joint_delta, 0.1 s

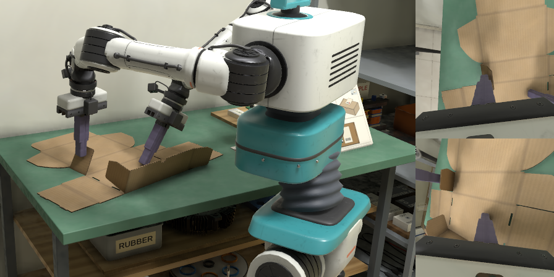R joints 95 31 -125 99 93 -26 74, 486 -39 17, 18 48 -86, -13 -85 -51, 0. L joints 94 12 -115 59 103 -68 35, 599 97 60, 9 -2 -100, -18 -98 0, 0. Torso joints 386. Base. Camera -510 1312 707, 48 -81 -35, -85 -52 4

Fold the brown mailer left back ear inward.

R495495499494504496496501 L490470487480509514508500 T496 B500500500
